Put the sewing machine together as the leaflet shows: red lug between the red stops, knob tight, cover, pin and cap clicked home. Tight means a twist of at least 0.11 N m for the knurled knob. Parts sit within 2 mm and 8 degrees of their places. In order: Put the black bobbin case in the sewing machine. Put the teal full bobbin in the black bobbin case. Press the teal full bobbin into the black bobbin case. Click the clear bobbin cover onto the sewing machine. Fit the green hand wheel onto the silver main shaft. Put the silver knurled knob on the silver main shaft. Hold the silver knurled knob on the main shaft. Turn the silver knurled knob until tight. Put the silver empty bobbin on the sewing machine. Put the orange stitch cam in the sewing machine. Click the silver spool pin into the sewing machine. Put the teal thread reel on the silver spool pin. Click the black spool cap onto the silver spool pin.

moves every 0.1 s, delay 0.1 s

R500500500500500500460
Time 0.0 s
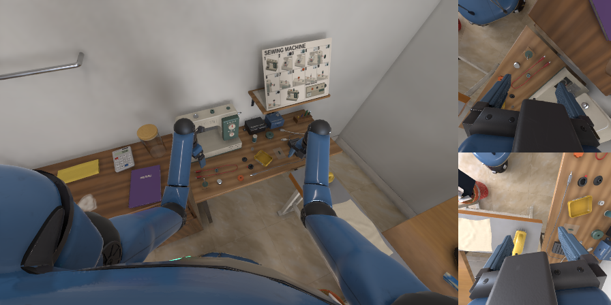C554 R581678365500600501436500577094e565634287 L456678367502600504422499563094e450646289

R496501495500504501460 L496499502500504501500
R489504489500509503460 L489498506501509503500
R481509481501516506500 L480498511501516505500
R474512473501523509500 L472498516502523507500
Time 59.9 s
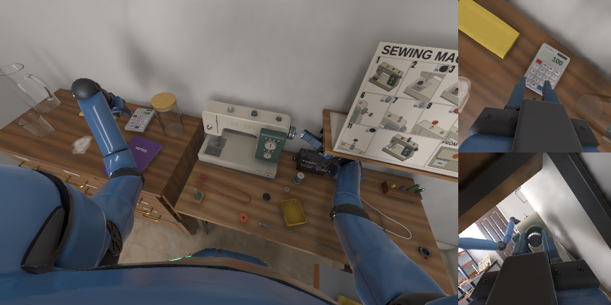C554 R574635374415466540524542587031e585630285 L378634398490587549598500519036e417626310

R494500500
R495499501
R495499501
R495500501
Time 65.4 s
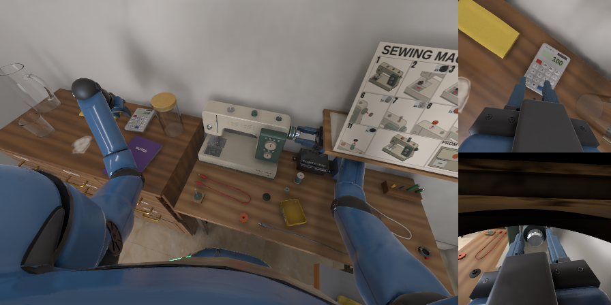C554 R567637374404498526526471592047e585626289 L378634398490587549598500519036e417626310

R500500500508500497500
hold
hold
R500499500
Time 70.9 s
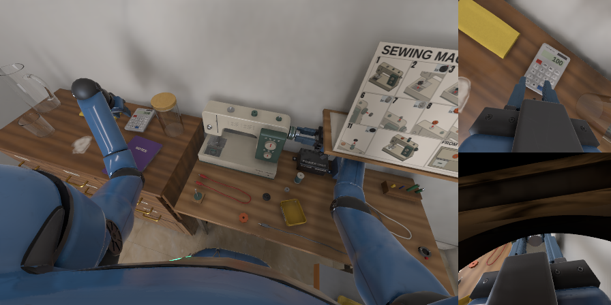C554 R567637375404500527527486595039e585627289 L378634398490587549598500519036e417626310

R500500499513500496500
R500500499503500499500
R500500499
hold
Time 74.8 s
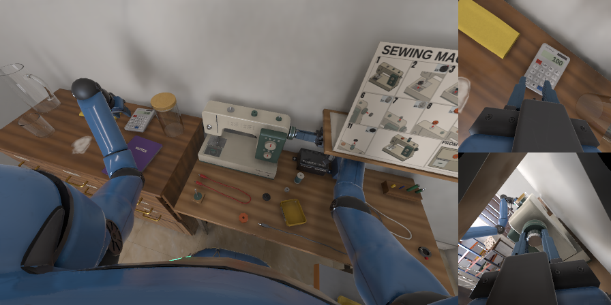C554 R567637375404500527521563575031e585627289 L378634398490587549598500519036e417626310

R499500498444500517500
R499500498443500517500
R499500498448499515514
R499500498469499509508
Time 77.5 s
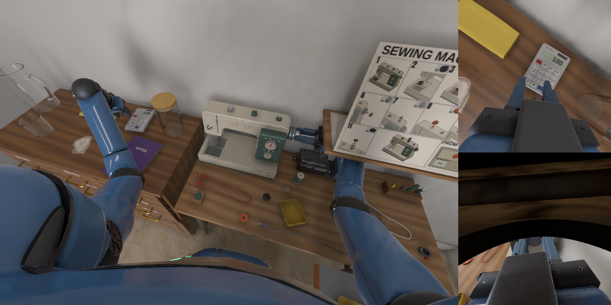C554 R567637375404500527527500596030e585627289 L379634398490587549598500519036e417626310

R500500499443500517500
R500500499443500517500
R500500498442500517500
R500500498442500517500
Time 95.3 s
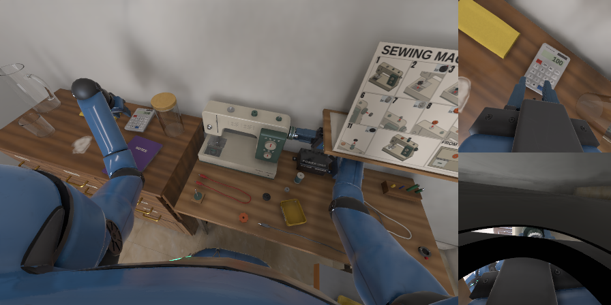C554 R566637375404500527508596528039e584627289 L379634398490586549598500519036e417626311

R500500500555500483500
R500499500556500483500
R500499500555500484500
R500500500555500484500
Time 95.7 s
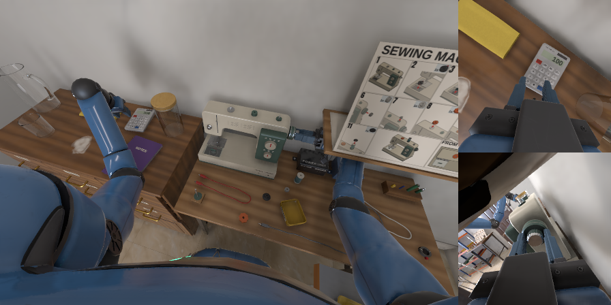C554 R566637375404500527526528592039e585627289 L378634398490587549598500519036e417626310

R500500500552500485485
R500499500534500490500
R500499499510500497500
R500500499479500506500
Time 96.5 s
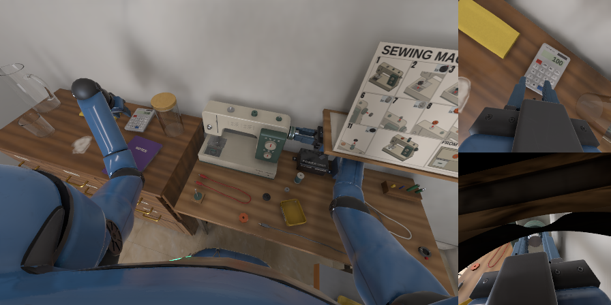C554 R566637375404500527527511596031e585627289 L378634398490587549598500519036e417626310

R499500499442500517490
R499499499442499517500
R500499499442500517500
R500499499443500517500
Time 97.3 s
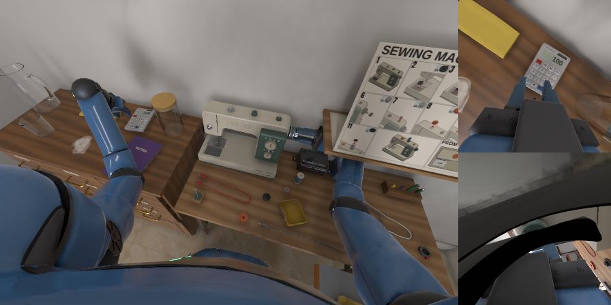C554 R566637375404500527497599487031e585627289 L378634398490587549598500519036e417626310

R500499499544500487500
R500499500553500484500
R500500500555500484500
R500500500555500484500
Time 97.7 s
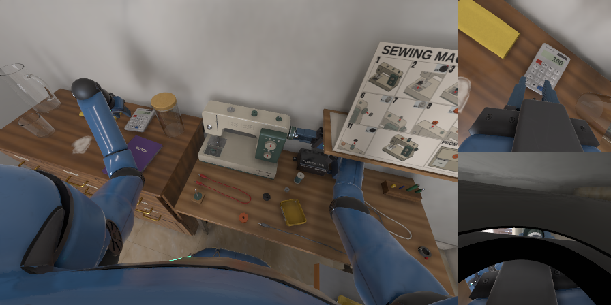C554 R566637375404500527511592539039e585627289 L378634398490587549598500519036e417626310

R500500500555500484500
R500500500555500484500
R500499500555500484500
R500499500555500484500
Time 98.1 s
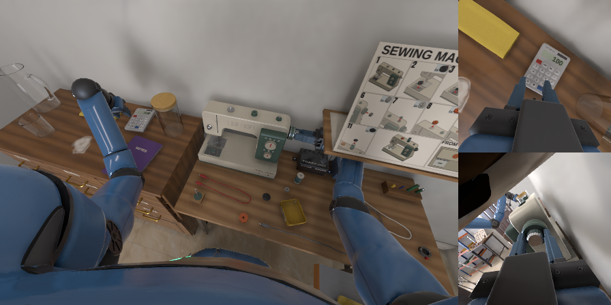C554 R566637375404500527525529592039e585627289 L378634398490587549598500519036e417626310

R500499500552500485485
R500500500534500490500
R500500499510501497500
R500500499484501504500
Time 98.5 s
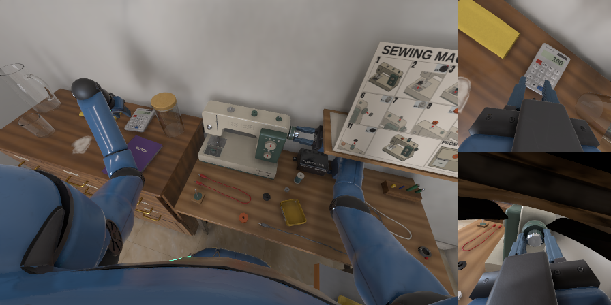C554 R566637375404500526524460588039e585627290 L378634398490587549598500519036e417626310

R500500499465500510500
R500501500457500513500
R500501499457500513500
R500501499472500508500
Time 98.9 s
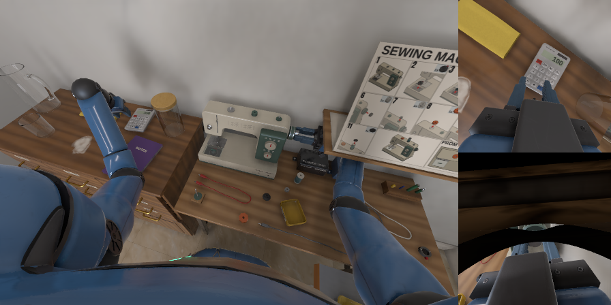C554 R566637375404500527527497596032e585627289 L379634398490587549598500519036e417626310

R500500499490500503490
hold
hold
hold
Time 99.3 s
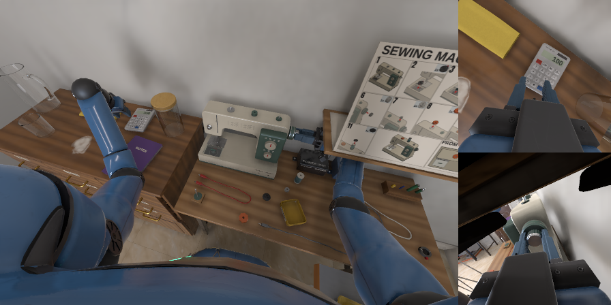C554 R566637375404500527527521594031e585627289 L378634398490587549598500519036e417626310

hold
hold
R500499499497500501500
R500499499490500503500
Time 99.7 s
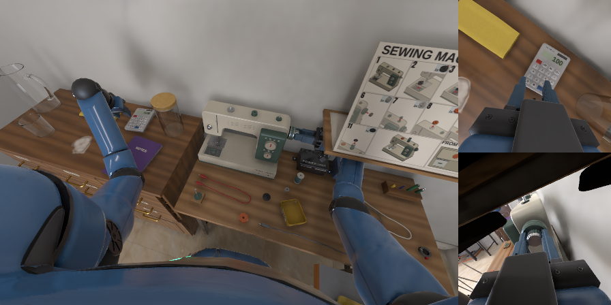C554 R566637375404500527527521594030e585627289 L378634398490587549598500519036e417626310

R500500499484500505500
R500500499488500504500
R500500499494499502500
hold
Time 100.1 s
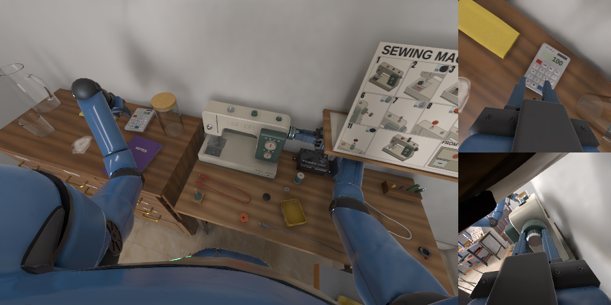C554 R566637375404500527526535590031e584627289 L378634398490587549598500519036e417626310

hold
R500499499499500500500
R500499499499500500518
hold
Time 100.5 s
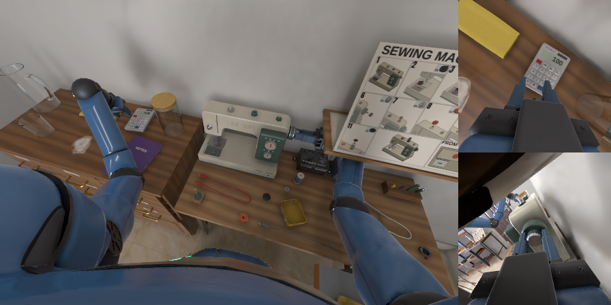C554 R566637375404500527525537590031e585627289 L378634398490587549598500519036e417626310

hold
hold
hold
R500500500
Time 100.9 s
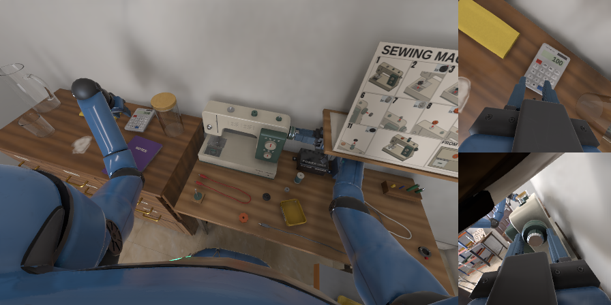C554 R566637375404500527525537589049e585627289 L379634398490587549598500519036e417626310

R501500500
R508500497
R515500494
R521503491499501499500
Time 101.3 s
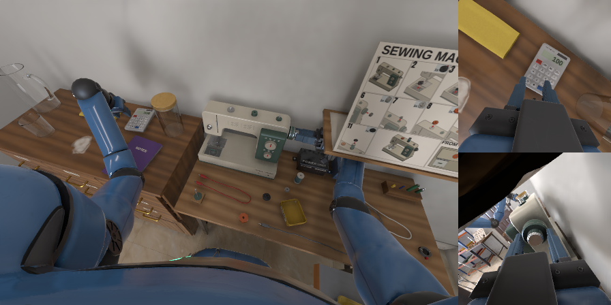C554 R567637374404500527525538589049e585627289 L379634398490587549598500519036e417626310

R521508488497504497487
R509517484495508493500
R495524480493512490500
R488528478491514488500
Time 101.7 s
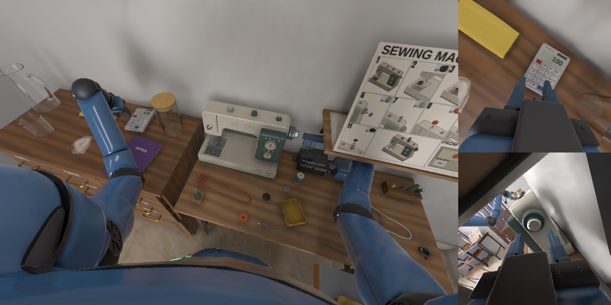C554 R574641369406507533533539586049e586631283 L378634398490587549598500519036e417626310

R487531475489516486500
R487533472488518484500
R486533469487520483500
R485530468486521483500
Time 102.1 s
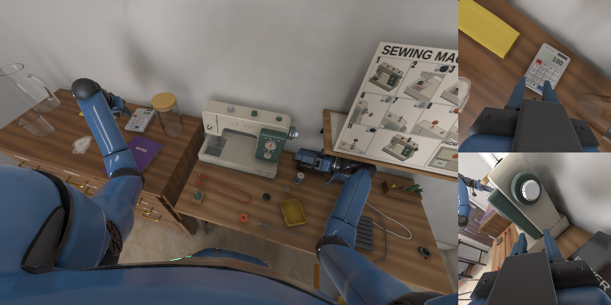C554 R570653360418529549557542571036e573647262 L379634398490587549598500519036e417626310

R485528468486521482500
R487526468486521481500
R491521470486521481500
R496515474486521482500
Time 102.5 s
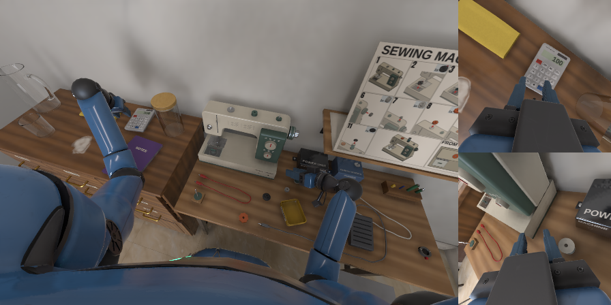C554 R563668344453563562588532535036e557653239 L379634398490587549598500519036e417626311

R500511479486521482500
R502508483487519483500
R503504487490515487500
R503502491493511491500
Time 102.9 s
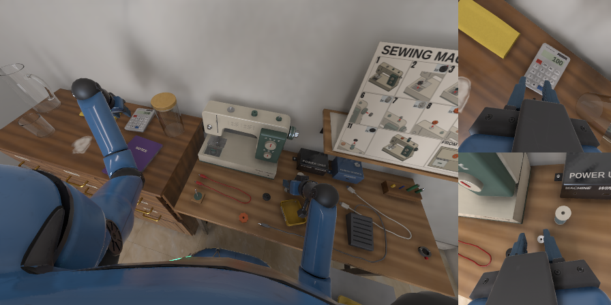C554 R562673335492582556600509501036e553653228 L379634398490586549598500519036e417626311

R502501495496506495500
hold
hold
R500508502
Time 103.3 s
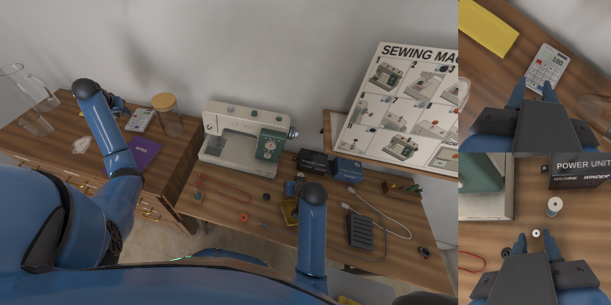C554 R563673332505586551599500490036e554653228 L379634398490587549598500519036e417626310

R500516505
R500522506
R501523506
R501520505
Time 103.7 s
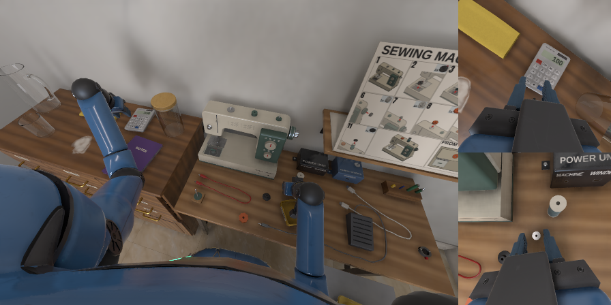C554 R563679334505586551600500490036e554653228 L379634398490587549598500519036e417626310

R500514503
R500507502
hold
hold
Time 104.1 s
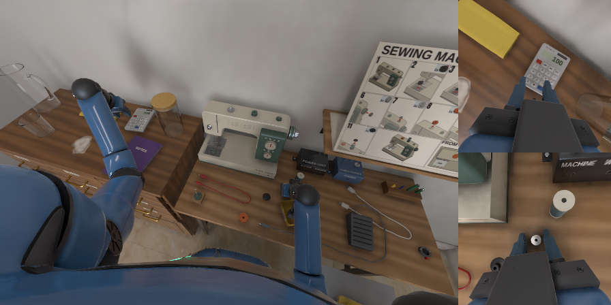C554 R563686336505586551600500490036e554653228 L378634398490587549598500519036e417626310

hold
R500500499500500500497
hold
hold
hold
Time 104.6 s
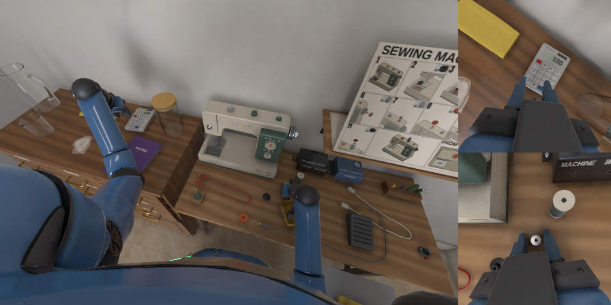C554 R564686335505586551600500490036e554653228 L378634398490587549598500519036e417626310

hold
R500499500500500500497
hold
R500500500500500500497
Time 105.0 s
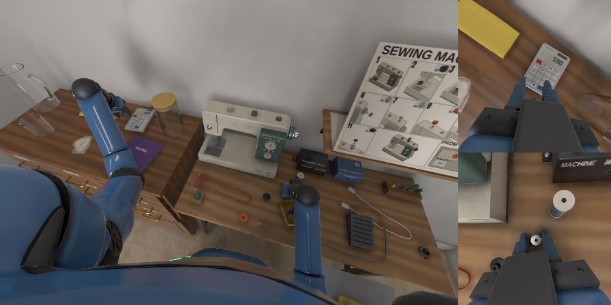C554 R563686335505586551600500490030e554653228 L379634398490587549598500519036e417626310

R500500500
R500500500500500500497
hold
R500500500500500500497
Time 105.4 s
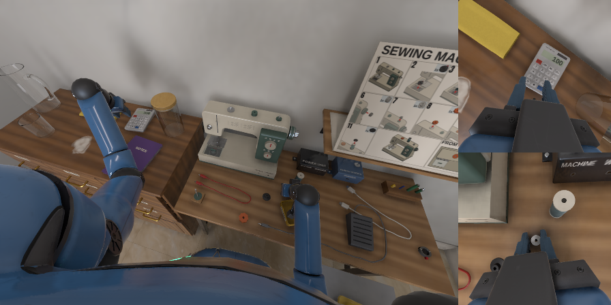C554 R563686336505586551600500490024e554653228 L379634398490587549598500519036e417626310

hold
R500499500500500500497
hold
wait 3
R500498500 L500498500
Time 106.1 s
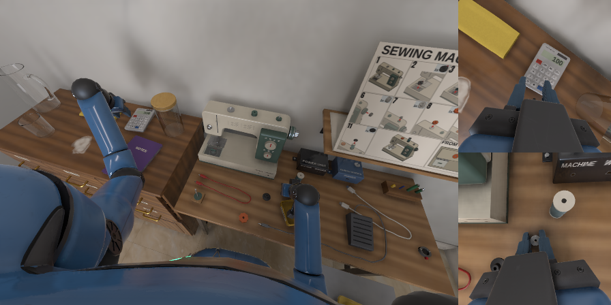C554 R563686336505586551600500490020e554653228 L378634398490587549598500519036e417626310

R500493500e500493500 L500493500e500494500
R500486500e500486500 L500486500e500486500
R500480500e500481500 L500480499e500481500
R500476499e500480501 L500475499e499478501
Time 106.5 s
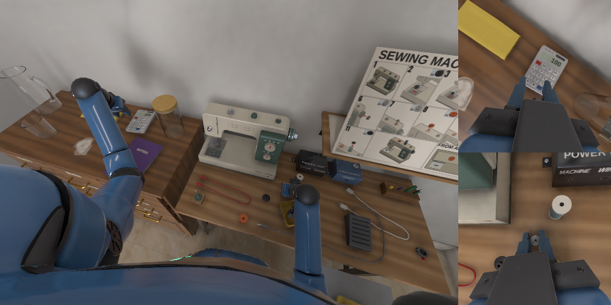C554 R563685336505586551600500490020e554653228 L378633398490587549598500519036e417626310

R500475499e500479501 L500475500e499478501
R500478500e500479501 L500478500e500479500
R500479500e500479501 L500479500e500479500
R500479500e500479501 L500479500e500479500
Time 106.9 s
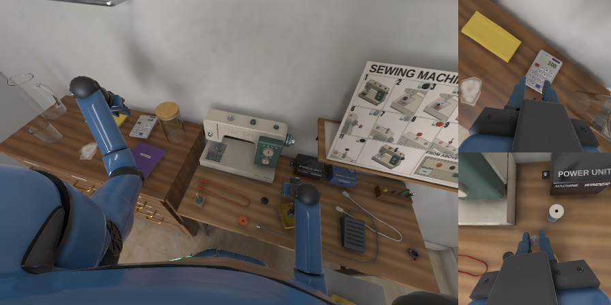C554 R563684336505586551600500490020e554654229 L378632398490587549598500519036e417627311

R500480500e500479500 L500480500e500480500
R500480500e500480500 L500479500e500480500
R500480499e500480500 L500479500e500480500
R500479500e500480500 L500479500e500480500
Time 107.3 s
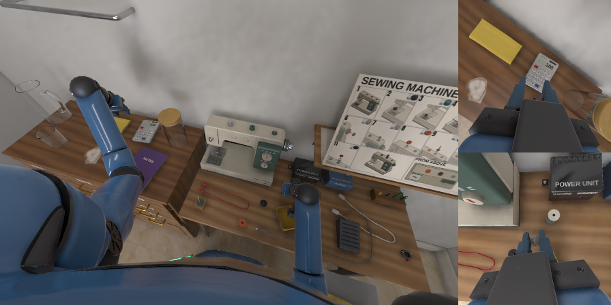C554 R563684336505586551600500490020e554654229 L378632398490586549598500519036e416626311

R500481500e500480500 L500481499e500481499
R500483500e500480500 L500483499e501481499
R500488499e500481499 L500488500e501484498
hold
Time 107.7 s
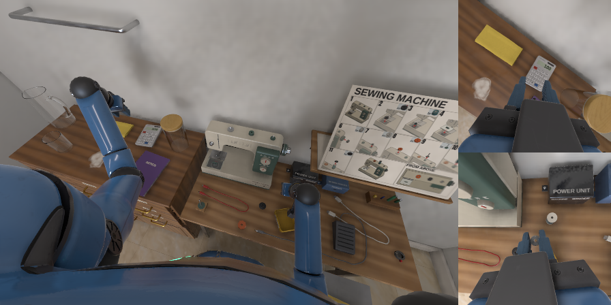C554 R563685336505586551600500490020e554654229 L378633398490587549598500519036e417627311

R500499500
hold
L500498500
hold
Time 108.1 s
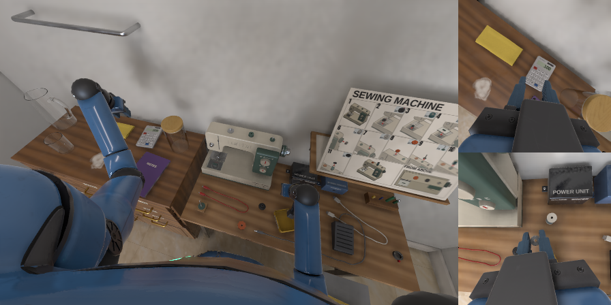C554 R563686335505586551600500490020e554653228 L378634398490587549598500519036e417626310

R500498500
R496491503500499500500
R491483508500498500500
R486474513500498500500
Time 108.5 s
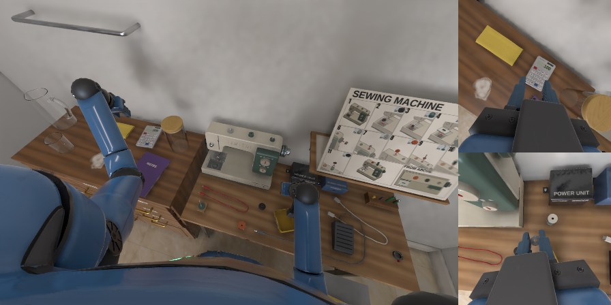C554 R562683337504586551600500491020e554653229 L378634398490586549598500519036e417626311

R482467517500497500500
R482462521500497500500
R483460524500496500500
R485460526500495501500
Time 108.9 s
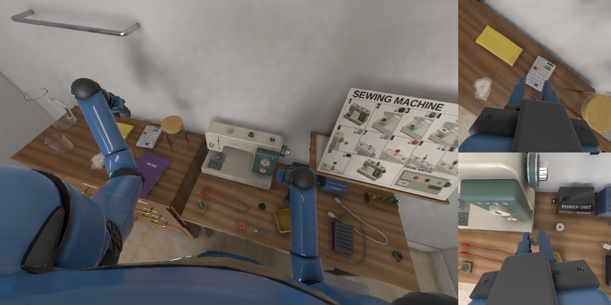C554 R555669344502586551600500495020e554653240 L378634398490587549598500519036e417626310

R488460529500495501500
R490463533500495500500
R491467536500496500500
R493472540500497500500
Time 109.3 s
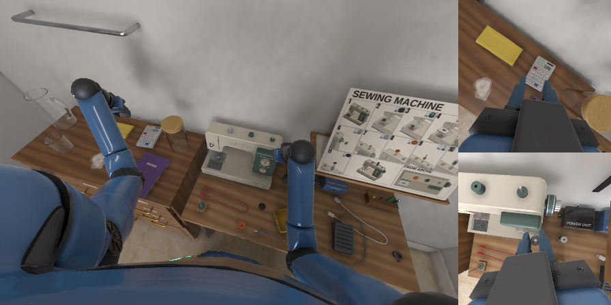C554 R549652358498586551600500503020e553649260 L378634398490586549598500519036e417626310

R495477543500497500500
R496482542500497500500
R497488537
R499498527501499500500
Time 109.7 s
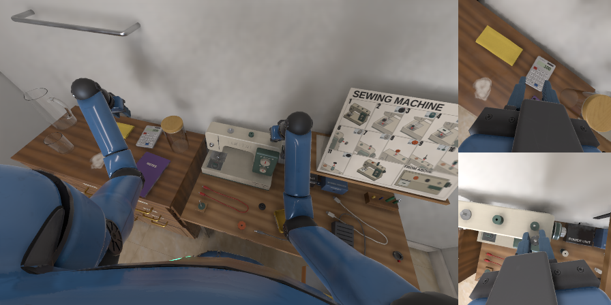C554 R547643376496586550600500507020e552640280 L378634398490587549598500519036e417626310

R501506516
R502505507
hold
hold
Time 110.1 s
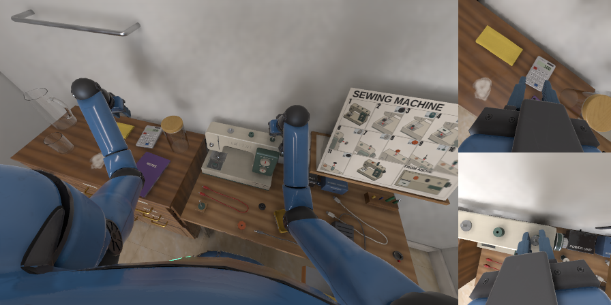C554 R547644383496586551600500508020e552637285 L378634398490587549598500519036e417626310

hold
R500501500
R500503499
R500504499
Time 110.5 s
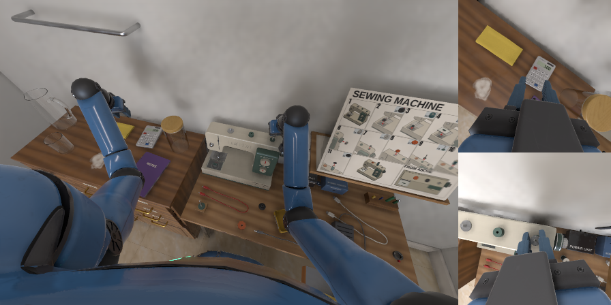C554 R547644383496586551600500508020e552637285 L378634398490587549598500519036e417626310

R499505499
R499505499
R500505499
R500505500
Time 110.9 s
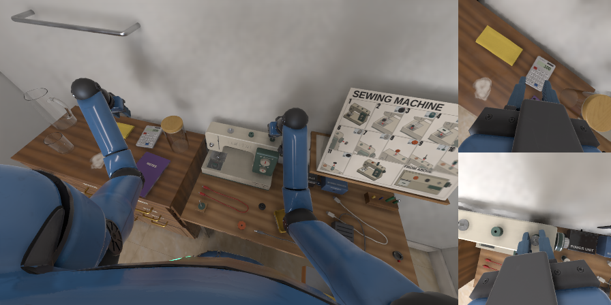C554 R546646382496586551600500508020e552638284 L378634398490587549598500519036e417626310

R500505500
R500505500
R500505500
R500505500
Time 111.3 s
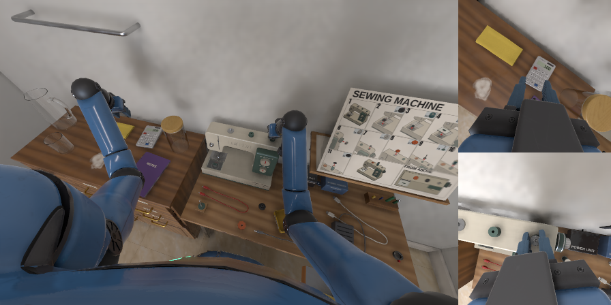C554 R546649382496586551600500508020e552638283 L378634398490587549598500519036e417626310

R500505499
R500504499
hold
R500501500
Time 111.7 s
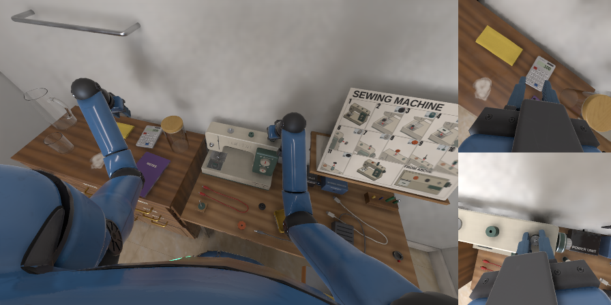C554 R546651382496586551600500508020e552639282 L378634398490587549598500519036e417626310

hold
hold
R500501500500500500510
hold
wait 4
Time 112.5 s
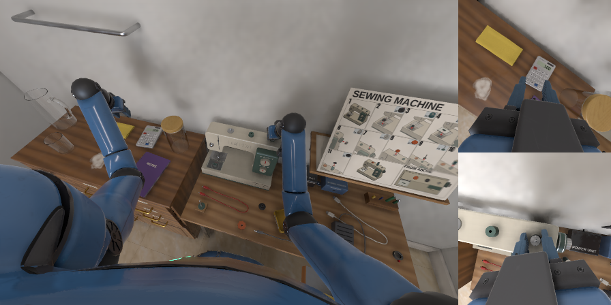C554 R546651382496586551600500508030e552639282 L378634398490587549598500519036e417626310

R500495498
R501487495
R501479491
R500474486
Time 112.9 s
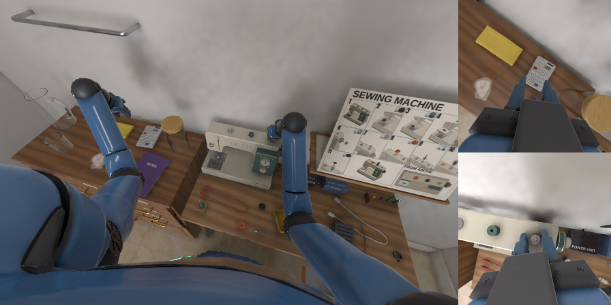C554 R547649381496586551600500508030e552639282 L378634398490587549598500519036e417626310

R496483478499497500524
R489504467499493500500
R485521460500491500500
R484527458500491500500
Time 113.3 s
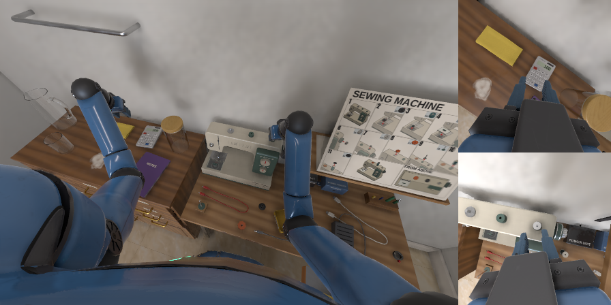C554 R545644372493586550599500513035e552641278 L378634398490587549598500519036e417626310

R484528458500492500500
R484529459500494501500
R484530461500496501500
R485532463
